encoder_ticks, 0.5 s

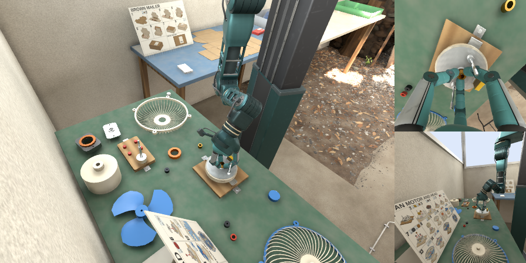R joints -84 -14 129 -35 -93 -126, 166 226 844, -1 0 -100, -93 -36 0, 12, tips 0 -11 152, 14 8 152, -14 8 152. Torso joints 702. Base. Camera 404 676 1479, -21 -69 -69, -97 24 5
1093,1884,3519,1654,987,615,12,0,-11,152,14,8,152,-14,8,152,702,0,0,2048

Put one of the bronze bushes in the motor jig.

1085,1882,3518,1649,986,624,0,1,-4,148,2,-1,146,-2,4,147,701,0,0,2048
